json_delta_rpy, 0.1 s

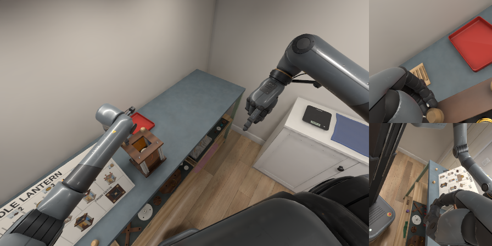R 368 -393 406, -2 -3 -100, -17 98 -3, 0, tips 35 77 94, 30 110 121, 6 40 65, -13 37 60. L 596 105 201, -24 -20 -95, -74 -60 31, 22, tips 16 -27 123, 25 -66 124, 6 -65 125, -13 -40 66. Base. Camera 123 -27 799, 61 -23 -76, -35 -94 0

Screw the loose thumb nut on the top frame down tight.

{"left": {"position": {"x": -0.4, "y": -0.5, "z": -0.1}, "rotation": {"roll": 0.0, "pitch": 0.0, "yaw": -7.0}, "grip": 0.17, "thumb": {"thumb_x": 0.0, "thumb_y": -1.0, "thumb_z": 0.0}, "index": {"index_x": 0.3, "index_y": 1.3, "index_z": -0.3}}}
